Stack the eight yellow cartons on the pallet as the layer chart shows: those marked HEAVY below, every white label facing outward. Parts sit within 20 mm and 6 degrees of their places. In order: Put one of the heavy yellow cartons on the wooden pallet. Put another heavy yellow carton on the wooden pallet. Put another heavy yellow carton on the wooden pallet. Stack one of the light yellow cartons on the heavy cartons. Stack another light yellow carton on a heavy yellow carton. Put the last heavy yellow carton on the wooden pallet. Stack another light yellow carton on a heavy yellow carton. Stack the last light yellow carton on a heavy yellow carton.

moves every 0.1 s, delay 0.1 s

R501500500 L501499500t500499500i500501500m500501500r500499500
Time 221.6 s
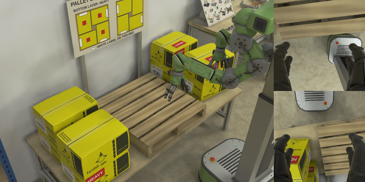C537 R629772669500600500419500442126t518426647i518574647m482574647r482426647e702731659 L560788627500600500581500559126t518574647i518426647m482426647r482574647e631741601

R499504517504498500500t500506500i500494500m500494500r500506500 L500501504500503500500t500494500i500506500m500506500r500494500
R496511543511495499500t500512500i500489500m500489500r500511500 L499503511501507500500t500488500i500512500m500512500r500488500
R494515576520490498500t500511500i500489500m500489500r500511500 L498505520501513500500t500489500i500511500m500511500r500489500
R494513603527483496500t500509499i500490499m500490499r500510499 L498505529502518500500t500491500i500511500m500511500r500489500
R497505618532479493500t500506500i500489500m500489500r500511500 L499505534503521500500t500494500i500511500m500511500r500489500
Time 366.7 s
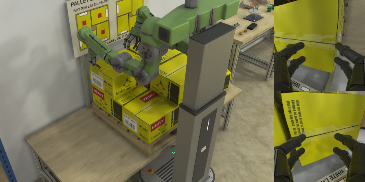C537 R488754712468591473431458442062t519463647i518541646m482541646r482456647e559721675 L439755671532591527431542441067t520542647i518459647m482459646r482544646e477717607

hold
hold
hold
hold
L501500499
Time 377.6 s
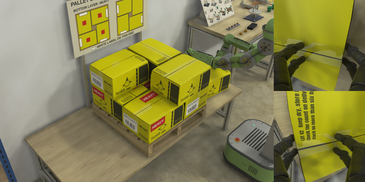C537 R664841791469592477425461447085t519439646i518541646m482541646r482439645e738776750 L618840758532592522425539447087t520562645i518459647m482459646r482563644e653768692

R493475494 L509476505
R494464496 L510465506
R497456499499499504500 L515458507502498498500
R500451503498497504500 L519454509502497498500
R503448507498496503500 L524451511502496498500
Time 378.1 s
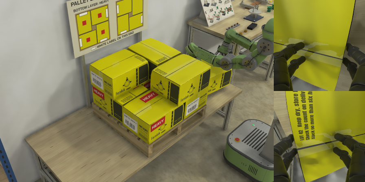C537 R666825793468592476426460446086t519439646i518541646m482541646r482438645e739772751 L620825759532592523426539445088t520563645i518459647m482459646r482563644e656767690

R505448510499495503500 L527450513502495497500
R507448511499494503500 L529450514502495497500
R508448510498494503500 L529450514502495497500
R508448510498495502500 L529449513502495498500
R507449509498495502500 L529449513502495498500
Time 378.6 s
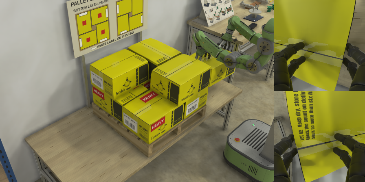C537 R673801801470591473431460440086t519439646i518541646m482541646r482439645e738760758 L630801763529592526431539439087t520563645i518459647m482459646r482563644e662761690

R507450509499494503500 L529450513503495497500
R507451509499494503500e498479509 L529451513503495497500e507482506
R506455507499495502500 L527455512502495498500
R503463504498496502500 L523462511502496498500
R499476499498497502500 L517475508
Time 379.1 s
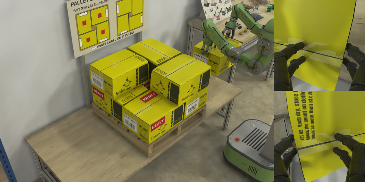C537 R679780808472592471437460434086t519439646i518541646m482541646r482438645e738745765 L640781767526592529437539433088t520563645i518459647m482459646r482563644e666752691

R496488495
hold
hold
hold
R494493492 L508492505
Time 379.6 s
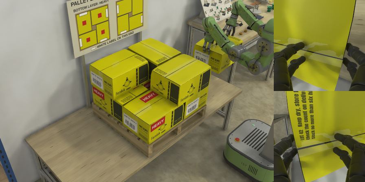C537 R680778809473592470438460433086t519439646i518541646m482541646r482438645e738743765 L641779767527592529438539433088t520563645i518459647m482459646r482563644e667751691

R494489492e498494500 L508487505e499492503
R494483492e498489500 L508482505e500487503
R494478492e498484500 L508477504e500482503
R494474492e498480500 L508473504e500479503
R494470492e498476500 L508468504e499475503
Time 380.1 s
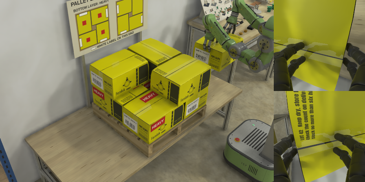C537 R680771809473592470438460433086t519439646i518541646m482541646r482438645e738736765 L641772767527592529438539433088t520563645i518459647m482459646r482563644e667744691

R494469492e498475500 L508468504e499474503
R494470492e498476500 L508469504e500475503
R494471492e498477501 L508470504e499476503
R494472492e498477501 L508471505e499476503
R494473492e498478500 L508472505e500477503
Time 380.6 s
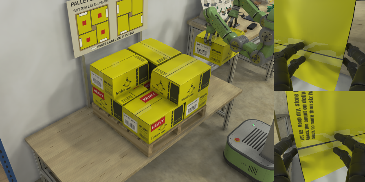C537 R680758809473592470438460433086t519439646i518541646m482541646r482438645e738723765 L641759767527592529438539433088t520563645i518459647m482459646r482563644e666731691

R494473492e498478500 L508472504e500477503
R494473492e498478501 L508471504e500477503
R494472492e498478501 L508470504e500477503
R494474492e498480501 L509472504e500478503
R494474492e498479501 L508472504e500478503
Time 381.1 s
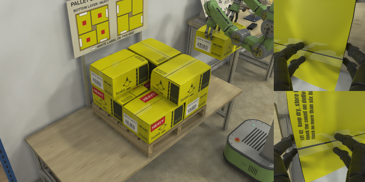C537 R679746809473592470438460433086t519439646i518541646m482541646r482438645e738711765 L641747767527592529437539433088t520563645i518459647m482459646r482563644e667719691

R495474492e498479500 L508473504e499478503
R494474492e498480500 L508473505e499478503
R494475492e498481501 L509474504e500479503
R494475492e498480501 L508474504e500479503
R494475492e498480501 L508474504e499479503
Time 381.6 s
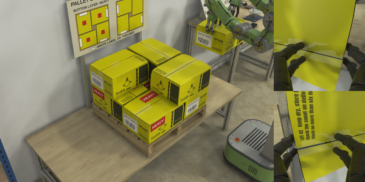C537 R679735809473592470438460433086t519439646i518541646m482541646r482438645e738700765 L641736767527592529437539433088t520563645i518459647m482459646r482563644e667708691

R495475492e498480501 L508473504e499479503
R495475492e498480501 L509473504e499479503
R494474492e498480501 L508473504e499479503
R494476492e498482501 L508476504e499481503
R494477492e498482501 L508476504e499481503
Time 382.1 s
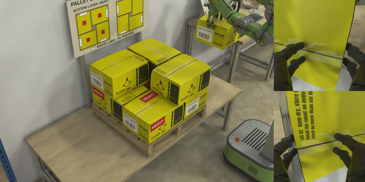C537 R680724809473592470438460433086t519439646i518541646m482541646r482438645e738690765 L641725767527592529437539433088t520563645i518459647m482459646r482563644e667698691

R494480492e498484500 L508478504e500483503
R494484492e499488500 L508482504e500486502
R495489491e499494500 L509489504e500492502
R495493492 Le500497503
Re498501501 L508494504e500499503
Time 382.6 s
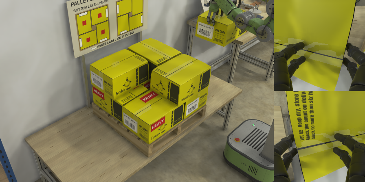C537 R680719809473592470438460433086t519439646i518541646m482541646r482438645e738684765 L641720767527592529437539433088t520563645i518459647m482459646r482563644e667692691

Le499500504
Re498500500 Le500499503
hold
B500501503
B502505512
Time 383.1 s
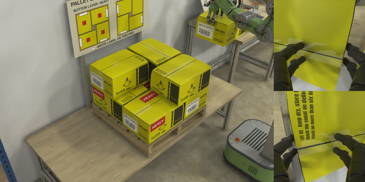C537 R679719809473592470438460433086t519439646i518541646m482541646r482438645e737684765 L640720767527592529438539433088t520563645i518459647m482459646r482563644e667692691

B503510525
B505516538
B506521550
B507526560
B508529569
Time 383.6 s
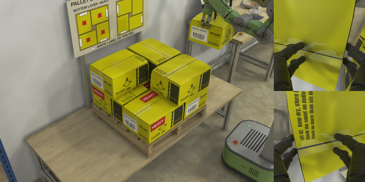C537 R652720794478591466448460425086t519439646i518541646m482541646r482438645e716684758 L620720747522592533448539424088t520563645i518459647m482459646r482563644e656692675

B508532575
B509533579
B508533579
B508533579
B508532575
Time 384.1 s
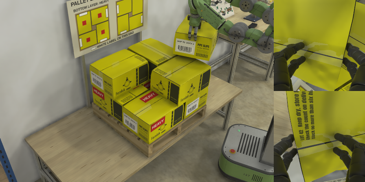C537 R607719753488592462471460413086t519439646i518541646m482541646r482438645e679684737 L589720699512592538471540413088t520563645i518459647m482459646r482563644e644692641

B508529569
B507525561
B506521551
B505516539
B503511526
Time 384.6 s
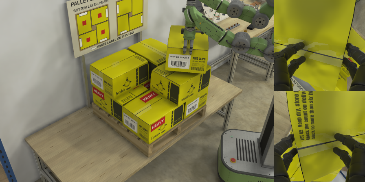C537 R582719715496592460489460409086t519439646i518541646m482541646r482438645e655684715 L575720659505592540489540409088t520563645i518459647m482459646r482563644e642692614

B501505513
B503500508
B510497515
B519496528
B527495542
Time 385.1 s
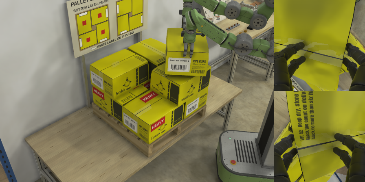C537 R576719708498591460495460409086t519439646i518541646m482541646r482438645e646684712 L572719652501592539495539408088t520563645i518459647m482459646r482563644e639692609

B534494553
B540493563
B545492571
R503495489 B548492577
L505493509 B550492580
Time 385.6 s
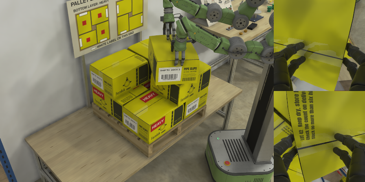C537 R542720679508591460516460410086t519439646i518541646m482541646r482438645e612684699 L552720623493592539516539410088t520563645i518459647m482459646r482563644e629692598

B550492580
B549492578
B546492573
B542493566
B537494558
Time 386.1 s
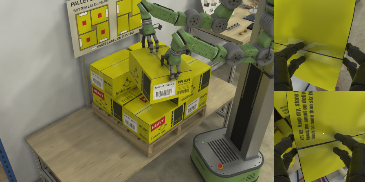C537 R515720637518592464540460417086t519439646i518541646m482541646r482438645e577684676 L539720586483592536540539417088t520563645i518459647m482459646r482563644e620692582

B530495548
B522495536
B513497522
hold
hold
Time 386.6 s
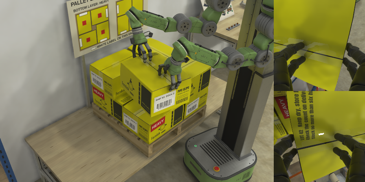C537 R507720617522592467549460422086t519439646i518541646m482541646r482438645e565684663 L537720569479592533549540422088t520563645i518459647m482459646r482563644e618692575

hold
hold
hold
hold
hold
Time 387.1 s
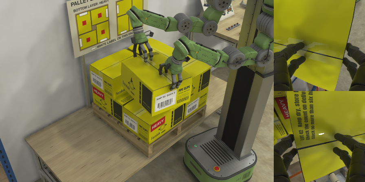C537 R508719618522592466549460422086t519439646i518541646m482541646r482438645e565684663 L538720570479592533549539422088t520563645i518459647m482459646r482563644e618692575

hold
hold
R508496494 L500495511
R504507498497499499500 L499506517503498502500
R500519503497497499500e497507502 L497518523503496502500
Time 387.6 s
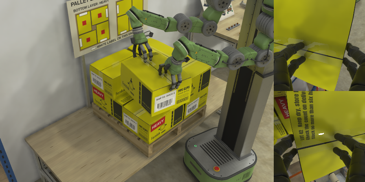C537 R507721619522592466549460423086t519439646i518541646m482541646r482438645e565685663 L538721571478592533549540423088t520563645i518459647m482459646r482563644e618693576

R498527506497496499500e496509504 L496526527502496502500e502515506
R497529508497496499500 L496527529502496502500
R497531509497495500500 L496530531502495502500
R497534510497495500500 L497533533502494502500
R496537511498495500500 L497534534502494503500
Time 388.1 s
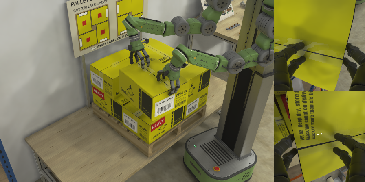C537 R503738627525591468555459428086t519439646i518541646m482541646r482438645e562692666 L537739581477592531556539427088t520563645i518459647m482459646r482563644e623704582

R496540511498495500500 L496536535503493503500
R496541512498494500500 L496538535503493503500
R497540512497495499500 L496536534502494503500
R501536510497496500500e495509503 L498532532502495503500e507524511
R505532509498497500500 L500526529502496503500
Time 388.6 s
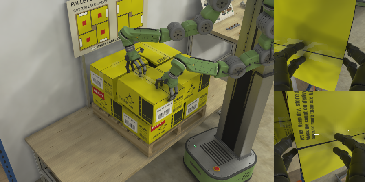C537 R498759637529591470562458434086t519439646i518541646m482541646r482438645e557700669 L537761595474592529563539432088t520563645i518459647m482459646r482563644e629716588

R511526507 L504519525503497503500
R515519504 L505512520
R516515501 L504509515
R512511498 L500504511
R509506495498500499500 L497498509
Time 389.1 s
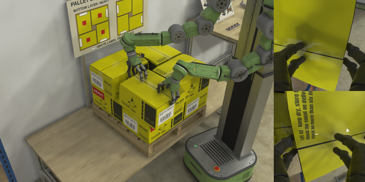C537 R501769642528591471564460434087t518438646i518541646m482541646r482438645e560706672 L540770601473592528564539434088t520563645i518459647m482459646r482563644e634721591

hold
L496498507
hold
hold
R498505504 L506502497
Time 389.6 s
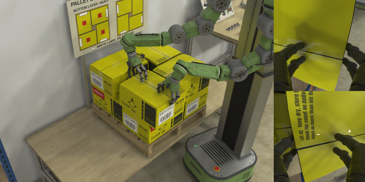C537 R501770642528592471564460434086t519438646i518541646m482541646r482438645e560706672 L540771601473592528564538433087t520562645i518459647m482459646r482562644e634721591

R488508515 L514505489
R486503517 L512505491
R490492513 L505503497
R495473508499501500500e495492504 L501504501i500503500
R499460504e500490502 L499505503i500505500m500503501
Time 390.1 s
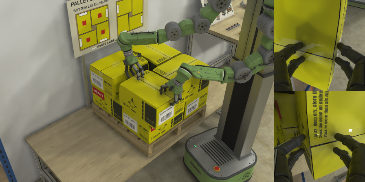C537 R495767648530590469563457435062t519463647i518541646m482541646r482456647e553702675 L543772598471591530563542435072t520545646i518457647m482458646r482546646e638722590

R501469500 L495505508500500500500i500507500m500505501
R502486498 L491504513i500508500m500506501
R502498498 L486505518
R501498498 L483505519e485500504
R501498499 L484506519e485500504
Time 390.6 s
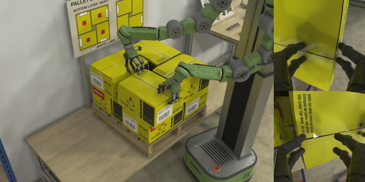C537 R496759647529590469563457435062t519463647i518541646m482541646r482456647e554700674 L538772603470591530563542435072t520548646i518460647m482460647r482549646e633721591

R502498499 L488506517e488499504
L491506515i500498500m500499499e490498504
R502499499 L494504511m500498499e492499503
R501499500 L500499504i500497500e498500501
L505492498
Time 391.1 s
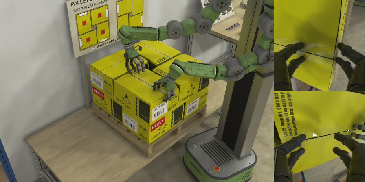C537 R497759647529590469563457435062t519463647i518541646m482541646r482456647e555700674 L534772608471591530563542435073t520546646i518457646m482457646r482547646e629720592

L505492497i500501501m500502500
Li500502500
hold
hold
hold
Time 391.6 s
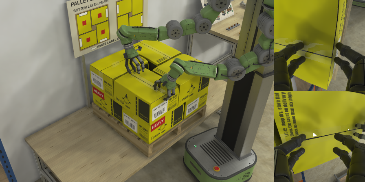C537 R497758647529590469563457435062t519463647i518541646m482541646r482456647e555700674 L535770607471591530563542435068t520543647i518459646m482459646r482544646e631720592

hold
R502499499 L501499499
hold
L502498499
hold
hold
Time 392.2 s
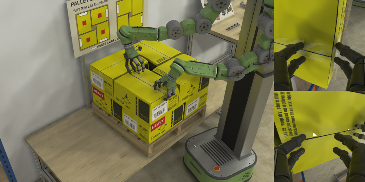C537 R497758647530590469563457435062t519463647i518541646m482541646r482456647e555700674 L535770607471591530563542435068t520542647i518459646m482459646r482544646e631720592

hold
R502488499t500496499m500501500r500503500 L501488499t499502500i500497500m500497500
R501476500t500490499i500506500m500506500r500497500 L501476499t499508500i500491500m500491500r500506500
R498469504t500485499i500512500m500512500r500491500 L502466499t499513500i500486500m500486500r500511500
R494471509t500483500i500516500m500516500r500485500 L503464499t499516500i500483500m500483500r500516500
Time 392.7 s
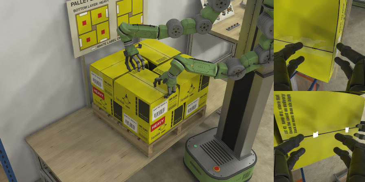C537 R496751648529590469563457435077t519453647i518546647m482546647r482454647e555696675 L535762606471591530563542435083t519550647i518451647m482451646r482549646e630718592

R485481517t500483500i500518500m500518500r500483500e481477507 L504466497t500517500i500482500m500482500r500517500
R479494524t500484501i500518500m500518500r500482500e476480510 L505473496t500517500i500482500m500482500r500518500
R477501525t500486501i500517500m500517500r500483500 L504479496t500514500i500487500m500486500r500514500
R481502521r500489499 L503483497
R489500513t500494499 L503488498t500502500i500498500
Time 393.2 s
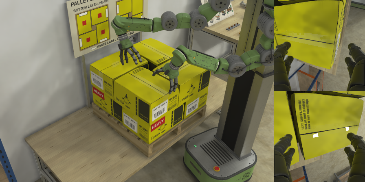C537 R486747658530590469562456435126t519429648i518574647m482573647r482427647e545686679 L537748605471591530563542435126t519575647i518426647m482426646r482574646e630713591

hold
Rt500499499 L503499499
hold
hold
hold
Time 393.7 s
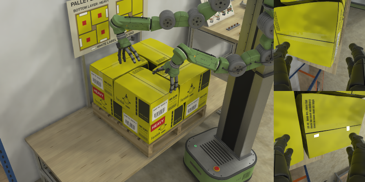C537 R485747659529590469563457435126t519426646i518574647m482574647r482426646e544686680 L537747605471591530563542435126t519574647i518426647m482426647r482574646e630713591

hold
R502499500 L501500501
hold
hold
hold
R503485500 L501485499
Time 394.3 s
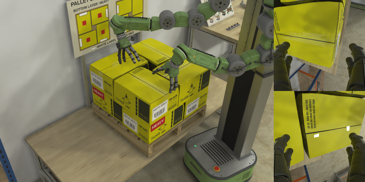C537 R485747659529590469563457435126t519426646i518574647m482574647r482426646e544686680 L537747605471591530563542435126t519574647i518426647m482426647r482574646e630713591

R502470500 L501470499
R502462500 L501462500
R503464500 L502466500
R503477500 L502477500
R502490500
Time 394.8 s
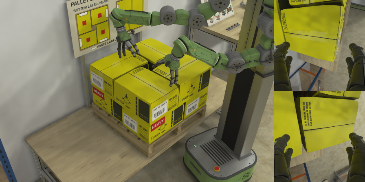C537 R485733659529591469563457435126t519426646i518574647m482574647r482426646e545676680 L537733605471591530563542435126t519574647i518426647m482426647r482574646e627706591

hold
R501499499
hold
hold
hold
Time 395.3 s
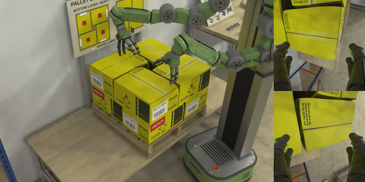C537 R485733659530590469563457435126t519426646i518574647m482574647r482426646e544676680 L537733605471591530563542435126t519574647i518426647m482426647r482574646e627706591

hold
hold
hold
hold
hold
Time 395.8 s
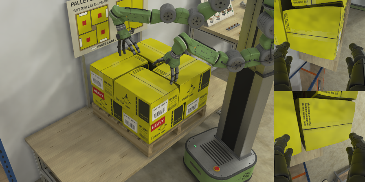C537 R485732659530590469563457435126t519426646i518574647m482574647r482426646e544676680 L537732605471591530563542435126t519574647i518426647m482426647r482574646e627706591

hold
hold
hold
hold
hold
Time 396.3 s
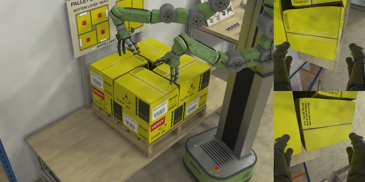C537 R485732659530590469563457435126t519426646i518574647m482574647r482426646e544676680 L537732605471591530563542435126t519574647i518426647m482426647r482574646e627706591

done
